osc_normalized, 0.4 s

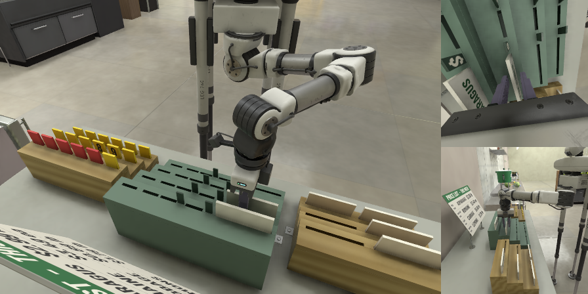R 722 7 149, 0 -1 -100, -95 31 0, 25. Base. Camera 1110 -39 623, -77 -3 -64, -5 100 1

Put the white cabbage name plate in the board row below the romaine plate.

[0.009, 0.100, 0.234, 0.000, 0.000, 0.000, 0.55, 0.000, 0.000, 0.000]
